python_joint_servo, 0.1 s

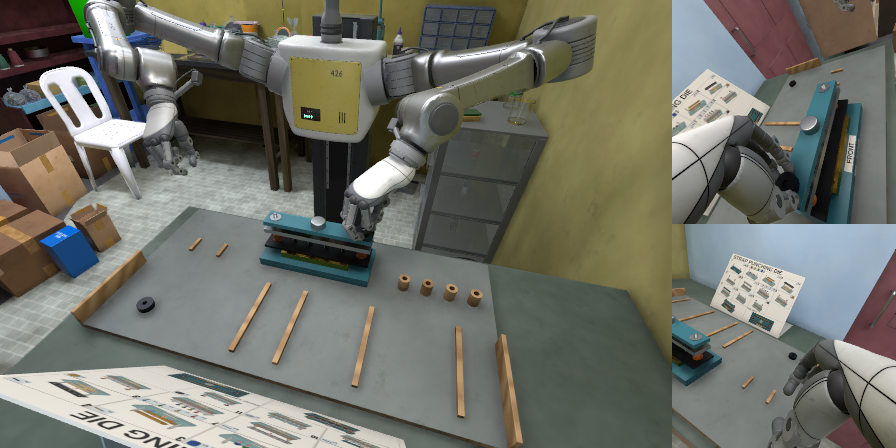R joints 108 86 -105 119 -91 34 -124, 552 -192 152, 0 34 -94, 98 17 6, 16, tips 16 28 122, 17 74 124, 7 47 80, -11 44 71. L joints 98 81 -96 124 88 -39 23, 609 230 125, 1 0 -100, -72 69 0, 19, tips 16 -33 134, 25 -69 135, 4 -68 135, -11 -47 60. Torso joints 619. Base. Camera 1085 298 517, -75 -20 -63, -27 96 2
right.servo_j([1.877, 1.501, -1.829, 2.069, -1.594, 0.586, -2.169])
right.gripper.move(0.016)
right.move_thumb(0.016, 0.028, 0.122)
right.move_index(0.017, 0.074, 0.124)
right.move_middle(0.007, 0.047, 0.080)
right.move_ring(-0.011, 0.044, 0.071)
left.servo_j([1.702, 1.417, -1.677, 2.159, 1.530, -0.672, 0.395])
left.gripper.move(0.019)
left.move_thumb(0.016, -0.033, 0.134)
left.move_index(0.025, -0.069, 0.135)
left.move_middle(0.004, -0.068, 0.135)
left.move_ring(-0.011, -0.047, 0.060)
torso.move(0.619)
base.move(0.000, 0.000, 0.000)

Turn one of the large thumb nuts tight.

right.servo_j([1.877, 1.500, -1.829, 2.068, -1.593, 0.585, -2.169])
left.servo_j([1.681, 1.395, -1.612, 2.065, 1.830, -0.700, -0.035])
left.gripper.move(0.003)
left.move_thumb(0.019, -0.075, 0.113)
left.move_index(0.022, -0.046, 0.126)
left.move_middle(0.006, -0.048, 0.125)
left.move_ring(-0.011, -0.046, 0.060)
